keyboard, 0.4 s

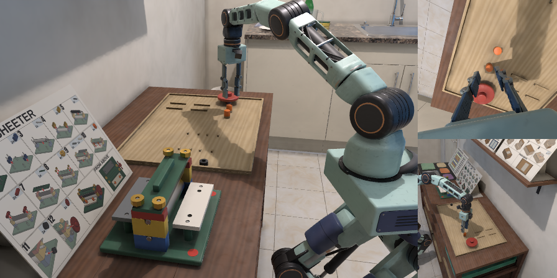R 86 451 1369, 0 100 1, -88 0 -48, 42. Base. Camera 548, 0 44 90, 100 1 0

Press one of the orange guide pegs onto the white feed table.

> a5 f41
